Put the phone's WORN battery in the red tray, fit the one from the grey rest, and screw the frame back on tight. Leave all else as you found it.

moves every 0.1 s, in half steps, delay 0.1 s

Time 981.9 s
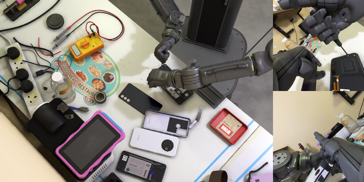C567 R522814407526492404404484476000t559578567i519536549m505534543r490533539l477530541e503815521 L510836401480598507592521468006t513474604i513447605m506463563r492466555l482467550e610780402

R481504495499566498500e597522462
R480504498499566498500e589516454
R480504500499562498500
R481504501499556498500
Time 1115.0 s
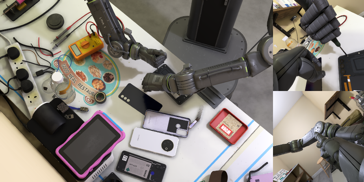C567 R524813420594493533531484406000t559578567i519536549m505534543r490533539l477530541e455777482 L506836397480598507592521468006t513474604i513447605m506463563r492466555l482467550e604781403

R502502504
R503504503
R503504501
hold
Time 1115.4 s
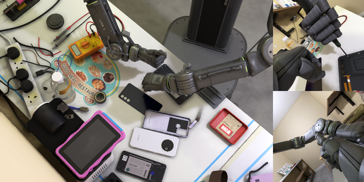C567 R524813421593493535534484407000t559578567i519536549m505534543r490533539l477530541e455777481 L506836397480598507592521468006t513474604i513447605m506463563r492466555l482467550e604781403

hold
R500504500
R500506500500502500500
R501506497500510500500
R502506495502520499500
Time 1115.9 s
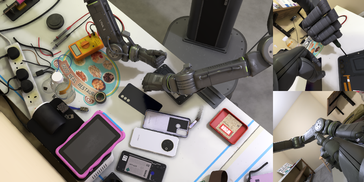C567 R524814420594494534533484407000t559578567i519536549m505534543r490533539l477530541e455777481 L506836397480598507592521468006t513474604i513447605m506463563r492466555l482467550e604781403

R503504492502530499500
R506504489501538497500
R505504487501544497500
R505504485501546497500
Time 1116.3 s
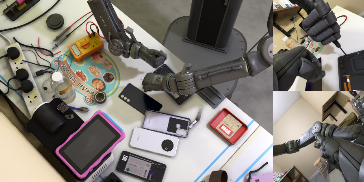C567 R525814418599494515513484402000t559578567i519536549m505534543r490533539l477530541e454778487 L506836397480598507592521468006t513474604i513447605m506463563r492466555l482467550e604781403

R503504486501548497500
R503504486501548497500
R502504484501548497500
R500504485501548497500e518534547
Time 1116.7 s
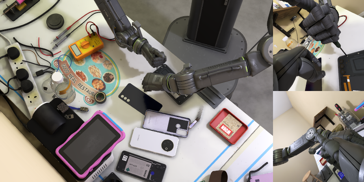C567 R525814414599493487486484402000t559578567i519536549m505534543r490533539l477530541e455783496 L506836397480598507592521468006t513474604i513447605m506463563r492466555l482467550e604781403

R500504485502548499500
R498504486500548500500
R498504486499550498500
R496504486499552498500
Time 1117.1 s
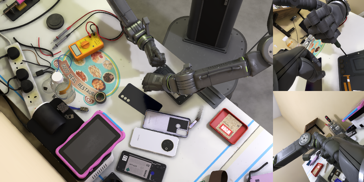C567 R525814410591494460459484410000t559578567i519536549m505534543r490533539l477530541e460790504 L506836397480598507592521468006t513474604i513447605m506463563r492466555l482467550e604781403

R494504485499554498500
R494504485499556498500
R489504485499560498500e596572553
R488504486501564497500e607570544
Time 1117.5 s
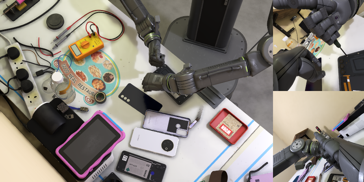C567 R523814407574494433433483428000t559578567i519536549m505534543r490533539l477530541e473801514 L506836397480598507592521468006t513474604i513447605m506463563r492466555l482467550e604781403

R485504485501566497500
R486504486501566497500
R483504490499566498500
R481504491499566498500
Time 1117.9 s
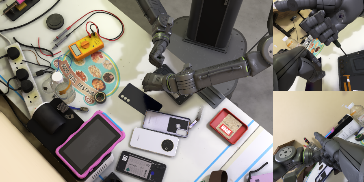C567 R519814403544494410411484457000t559578567i519536549m505534543r490533539l477530541e492811519 L506836397480598507592521468006t513474604i513447605m506463563r492466555l482467550e604781403

R482504493499566498500
R482504493499566498500
R481504497499566498500e586522457
R480504498499566498500e573516448
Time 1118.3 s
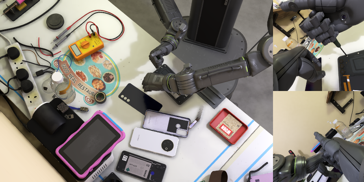C567 R515814401507493400401484494000t559578567i519536549m505534543r490533539l477530541e510817515 L506836397480598507592521468006t513474604i513447605m506463563r492466555l482467550e604781403

R480504500499562498500e576512449
R481504501499556498500e584508452
R486504504499548498500 L501498502
R489504505499538498500
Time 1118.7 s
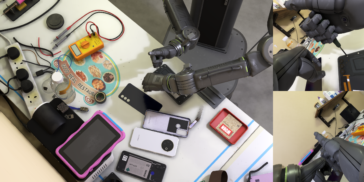C567 R510814401474494404405484527000t559578567i519536549m505534543r490533539l477530541e522818507 L506836397480598507592521468006t513474604i513447605m506463563r492466555l482467550e604781403

R493500503499524498500
R496494502
R498490501497506499500
R499488503
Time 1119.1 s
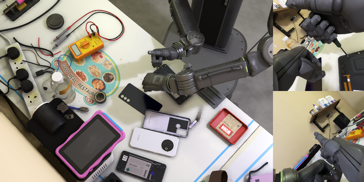C567 R509813401464494407408484536000t559578567i519536549m505534543r490533539l477530541e526818504 L506836397480598507592521468006t513474604i513447605m506463563r492466555l482467550e604781403

R501490502
hold
hold
hold
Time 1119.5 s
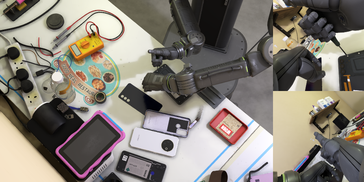C567 R509812401463493407408485537000t559578567i519536549m505534543r490533539l477530541e527818504 L506836397480598507592521468006t513474604i513447605m506463563r492466555l482467550e604781403

R513498501500458500500
R529496501500414500500e369492570
R541496509500382500500e313474581
R545498518500372500500e287450561
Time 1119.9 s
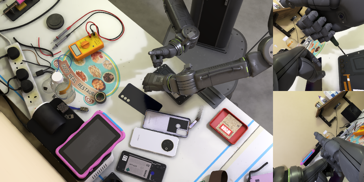C567 R514812401501493400401485501000t559578567i519536549m505534543r490533539l477530541e510817513 L506836397480598507592521468006t513474604i513447605m506463563r492466555l482467550e604781403

R543498525498370501500
R541498531498368501500
R534500535501368502500
R523504540503368503500
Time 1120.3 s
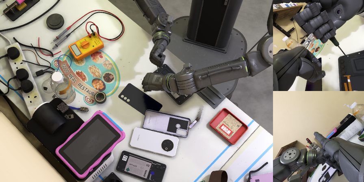C567 R524811406570490429428483432000t559578567i519536549m505534543r490533539l477530541e475803514 L506836397480598507592521468006t513474604i513447605m506463563r492466555l482467550e604781403

R510508546504370505500
R499508548504370505500
R489508550504368505500
R486510549505372507500
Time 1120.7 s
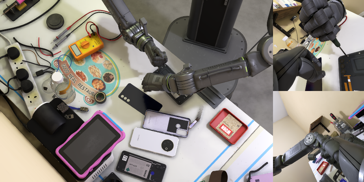C567 R526811415599490495493482402000t559578567i519536549m505534543r490533539l477530541e455781493 L506836397480598507592521468006t513474604i513447605m506463563r492466555l482467550e604781403

R487510536506408508500
R493508520503448507500
R499504509502480504500
R502504504
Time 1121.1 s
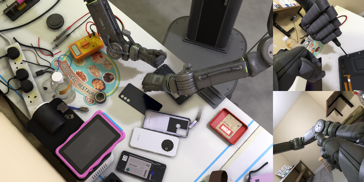C567 R524813421594493534533484407000t559578567i519536549m505534543r490533539l477530541e455776481 L506836397480598507592521468006t513474604i513447605m506463563r492466555l482467550e604781403

hold
R503504501
hold
hold
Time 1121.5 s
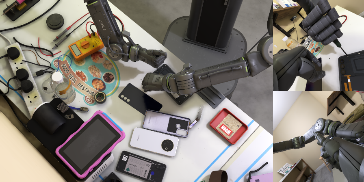C567 R524814421593493535534484407000t559578567i519536549m505534543r490533539l477530541e455777481 L506836397480598507592521468006t513474604i513447605m506463563r492466555l482467550e604781403

hold
R500504500
R500506500500502500500
R501506497500510500500
R502506495502520499500
R505506491501530497500
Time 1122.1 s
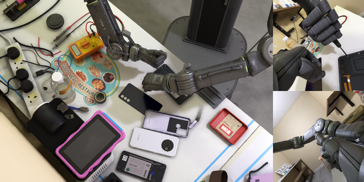C567 R524814420595494531530484406000t559578567i519536549m505534544r490533539l477530541e455777482 L506836397480598507592521468006t513474604i513447605m506463563r492466555l482467550e604781403

R506504489501538497500
R505504487501544497500
R505504485501546497500
R503504486501548497500
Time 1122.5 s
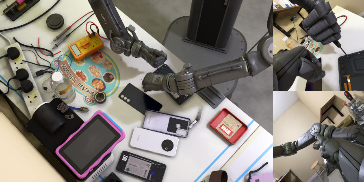C567 R525814417600494508507484402000t559578567i519536549m505534544r490533539l477530541e454779489 L506836397480598507592521468006t513474604i513447605m506463563r492466555l482467550e604781403

R503504486501548497500
R500506485501548497500
R500504485501548497500e519536544
R498504486501548497500
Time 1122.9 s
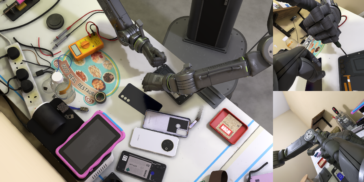C567 R525814413598494480479484404000t559578567i519536549m505534544r490533539l477530541e456784498 L506836397480598507592521468006t513474604i513447605m506463563r492466555l482467550e604781403

R498504486499548498500
R496506486499550498500
R496504484499552498500
R494504485501554497500
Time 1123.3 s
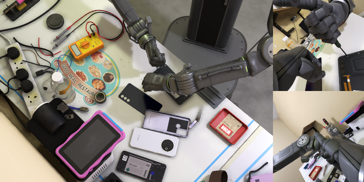C567 R524814410588494453453484413000t559578567i519536549m505534543r490533539l477530541e462792507 L506836397480598507592521468006t513474604i513447605m506463563r492466555l482467550e604781403

R494504485501556497500
R491504484499560498500
R489504485499564498500
R486504486499566498500
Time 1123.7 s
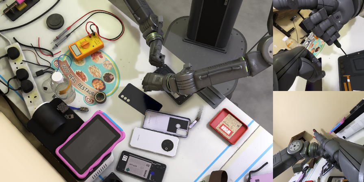C567 R522814406567493426427484434000t559578567i519536549m505534543r490533539l477530541e477804516 L506836397480598507592521468006t513474604i513447605m506463563r492466555l482467550e604781403

R484504487501566497500e614556519
R482504488501566497500
R481504491501566497500
R482504493499566498500
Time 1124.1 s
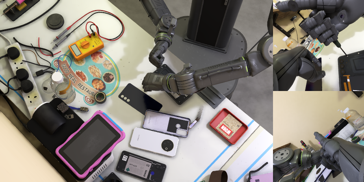C567 R518814403535494407407484466000t559578567i519536549m505534543r490533539l477530541e496813518 L506836397480598507592521468006t513474604i513447605m506463563r492466555l482467550e604781403

R481504495499566498500
R481504497500566500500e589524458
R480504498499566498500e576518449
R480504500499562498500e578512448
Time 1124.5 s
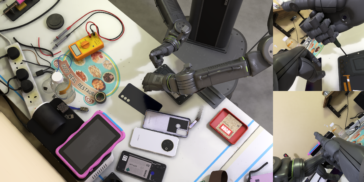C567 R513814401498494400401484503000t559578567i519536549m505534544r490533539l477530541e512818513 L506836397480598507592521468006t513474604i513447605m506463563r492466555l482467550e604781403

R481504501499556498500e582508453
R486504504499548498500
R489504505499538498500
R493500503497524499500
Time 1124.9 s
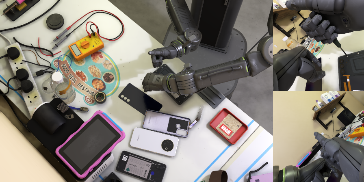C567 R510814401469494405406484532000t559578567i519536549m505534544r490533539l477530541e524819506 L506836397480598507592521468006t513474604i513447605m506463563r492466555l482467550e604781403

R496494502
R498490501
R499488503
R501490502500502500500
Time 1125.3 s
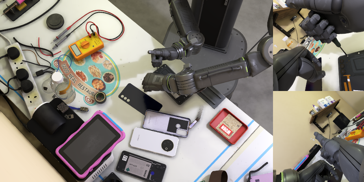C567 R509813401464493407408485536000t559578567i519536549m505534543r490533539l477530541e526819504 L506836397480598507592521468006t513474604i513447605m506463563r492466555l482467550e604781403

hold
R501498502
hold
hold
R513498501500458500500
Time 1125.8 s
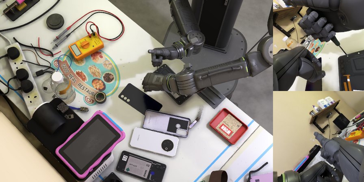C567 R509812401464494407408484537000t559578567i519536549m505534543r490533539l477530541e526818504 L506836397480598507592521468006t513474604i513447605m506463563r492466555l482467550e604781403

R529496501500414500500e370492568
R541496509500382500500e315474580
R544498516500372500500e289448560
R543498525500370500500e285424531
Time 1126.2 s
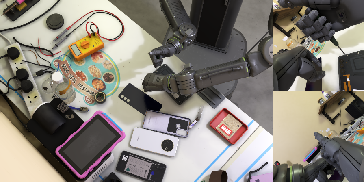C567 R515812401510493401402484491000t559578567i519536549m505534543r490533539l477530541e501815515 L506836397480598507592521468006t513474604i513447605m506463563r492466555l482467550e604781403

R541498531500368500500e286398492
R534500535500368500500e291372447
R523504540503370501500e312352403
R510506544503370503500
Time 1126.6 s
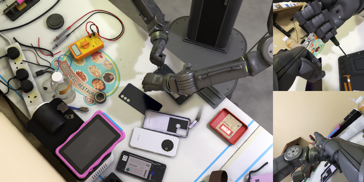C567 R525811407576490436435483426000t559578567i519536549m505534543r490533539l477530541e467797509 L506836397480598507592521468006t513474604i513447605m506463563r492466555l482467550e604781403

R498506546504370505500
R490508550502368506500
R488510548503372507500
R489510535505406507500
